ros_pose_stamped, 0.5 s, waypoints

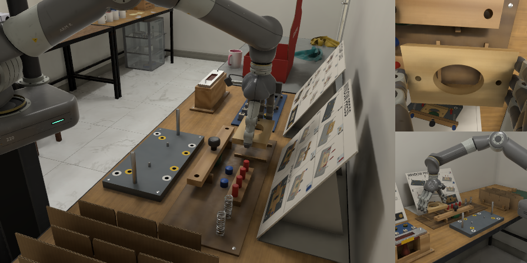R 517 531 893, 0 0 -100, -32 95 0, 152, tips 0 -95 175, 30 85 178, 0 85 178, -30 85 178. Base. Camera 960 -312 1364, -55 69 -46, 78 63 2
pose: {position: {x: 0.5166, y: 0.5314, z: 0.8934}, orientation: {x: -0.164, y: 0.986, z: 0.002, w: 0.002}}
gripper: {position: 0.1523}
thumb: {thumb_x: 0.0000, thumb_y: -0.0948, thumb_z: 0.1747}
index: {index_x: 0.0303, index_y: 0.0846, index_z: 0.1779}
middle: {middle_x: 0.0000, middle_y: 0.0846, middle_z: 0.1779}
ring: {ring_x: -0.0303, ring_y: 0.0845, ring_z: 0.1780}
base: {forward: 0.0000, left: 0.0000, turn_left: 0.000}

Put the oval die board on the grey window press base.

pose: {position: {x: 0.4707, y: 0.4720, z: 0.9670}, orientation: {x: -0.165, y: 0.986, z: 0.001, w: -0.001}}
gripper: {position: 0.1419}
thumb: {thumb_x: 0.0000, thumb_y: -0.0774, thumb_z: 0.1813}
index: {index_x: 0.0303, index_y: 0.0766, index_z: 0.1801}
middle: {middle_x: 0.0000, middle_y: 0.0766, middle_z: 0.1801}
ring: {ring_x: -0.0303, ring_y: 0.0766, ring_z: 0.1802}
base: {forward: -0.0002, left: 0.0000, turn_left: 0.000}
